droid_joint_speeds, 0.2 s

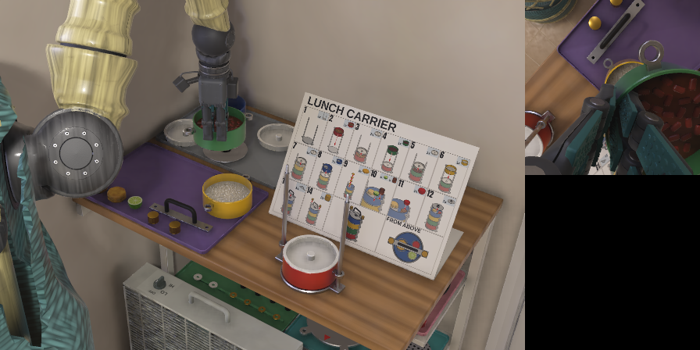R joints 151 16 -31 130 9 -17 66, 480 -499 1106, 1 0 -100, 95 -32 1, 8. Torso joints 815. Base. Camera -882 -269 1985, 79 -20 -59, -23 -97 2

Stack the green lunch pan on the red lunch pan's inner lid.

[0.40, -0.17, -0.53, 0.18, 0.29, -0.31, 0.30, 1.00, 0.001, 0.000, 0.000, 0.00]
